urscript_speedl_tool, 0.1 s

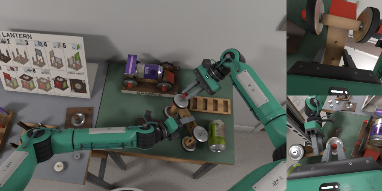R 133 884 410, -73 59 -34, -42 0 91, 16. L 139 971 325, 82 42 39, 38 -91 18, 51. Camera 1046, -4 91 42, 100 4 0

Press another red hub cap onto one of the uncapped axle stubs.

speedl(in_tool([-0.003, 0.005, 0.011, 0.00, 0.00, 0.00]), a=5) # right
rq_move(255) # right
speedl(in_tool([-0.004, -0.013, 0.004, 0.00, 0.00, 0.00]), a=5) # left
rq_move(159) # left
